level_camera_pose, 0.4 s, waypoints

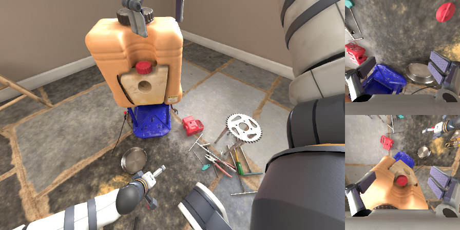R -28 105 354, 0 100 0, -70 0 -71, 120. L -93 611 89, 15 91 38, -78 35 -52, 120. Camera 746, 0 81 59, 100 0 0
R493526339500600500430500429120 L477653272515591538422535448120

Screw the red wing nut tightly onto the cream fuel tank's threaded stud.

L473661246500600500416500446120
